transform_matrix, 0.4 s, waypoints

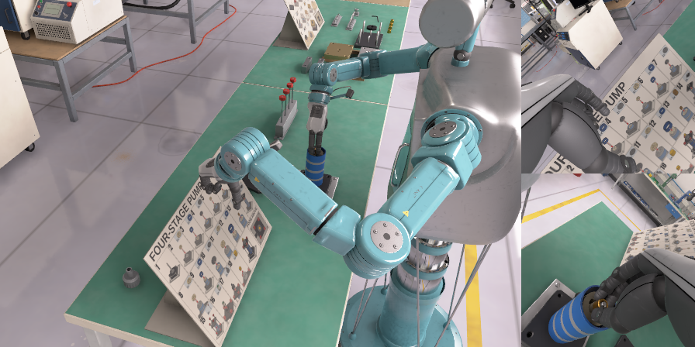R 381 -60 967, -2 1 -100, 2 100 1, 7, tips 15 35 124, 24 58 126, 7 57 125. L 506 386 1108, -5 -13 -99, -94 34 0, 44, tips 15 -6 124, 15 -87 125, 6 -44 74. Base. Camera 191 1106 1783, 24 -75 -62, -95 -30 0
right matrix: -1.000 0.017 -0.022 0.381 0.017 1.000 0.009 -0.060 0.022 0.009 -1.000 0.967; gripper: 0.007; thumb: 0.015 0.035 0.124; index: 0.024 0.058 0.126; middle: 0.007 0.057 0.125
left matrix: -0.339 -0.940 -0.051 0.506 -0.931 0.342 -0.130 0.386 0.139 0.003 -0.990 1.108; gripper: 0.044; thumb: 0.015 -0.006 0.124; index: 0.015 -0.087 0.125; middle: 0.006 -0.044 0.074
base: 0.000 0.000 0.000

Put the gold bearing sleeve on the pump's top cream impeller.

right matrix: -1.000 0.017 -0.022 0.381 0.017 1.000 0.008 -0.060 0.022 0.008 -1.000 0.967; gripper: 0.016; thumb: 0.015 0.030 0.124; index: 0.024 0.061 0.126; middle: 0.006 0.061 0.125
left matrix: -0.339 -0.940 -0.051 0.505 -0.930 0.343 -0.130 0.386 0.139 0.003 -0.990 1.108; middle: 0.006 -0.043 0.074
